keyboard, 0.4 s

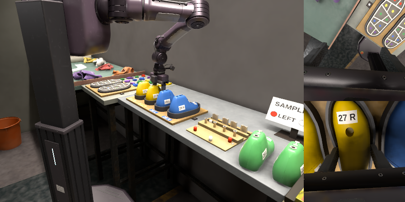R 38 377 1110, -1 100 0, 59 1 -81, 64. L -485 101 1476, 0 100 0, 92 0 -40, 110. Base. Camera 430, 0 35 94, 100 0 0

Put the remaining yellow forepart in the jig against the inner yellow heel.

R> z17
